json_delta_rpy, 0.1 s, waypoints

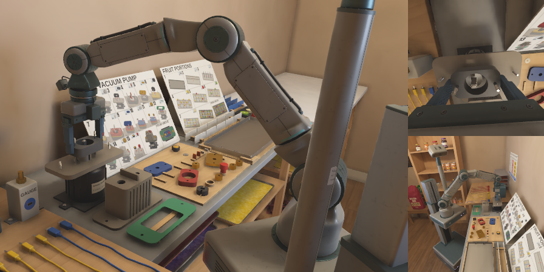R 475 440 162, -1 0 -100, 56 -83 0, 92. Base. Camera -482 594 563, 82 -44 -35, -44 -89 9

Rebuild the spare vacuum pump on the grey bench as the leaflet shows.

{"arm": {"position": {"x": 0.0, "y": 0.0, "z": -20.0}, "rotation": {"roll": 0.2, "pitch": 0.0, "yaw": 0.0}, "grip": 0.74}, "base": {"forward": 0.1, "left": 0.0, "turn_left": 0.0}}
